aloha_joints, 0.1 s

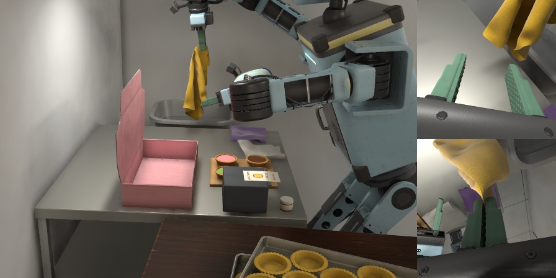R joints 146 25 -104 83 120 -107 60, 493 -168 315, -14 -16 -98, -8 -98 18, 2. L joints 109 26 -101 131 11 -66 86, 457 -46 157, 71 -58 -40, -63 -77 -1, 48. Torso joints 432. Base. Camera 460 1450 580, 0 -94 -35, -100 -1 3
[1.895, 0.462, -1.759, 2.292, 0.191, -1.158, 1.505, 0.44, 2.557, 0.441, -1.821, 1.441, 2.095, -1.865, 1.050, 0.02, 0.432, 0.000, 0.000, 0.000]

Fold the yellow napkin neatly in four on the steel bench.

[1.891, 0.443, -1.755, 2.284, 0.192, -1.177, 1.509, 0.44, 2.558, 0.444, -1.826, 1.436, 2.111, -1.863, 1.122, 0.00, 0.432, 0.000, 0.000, 0.000]
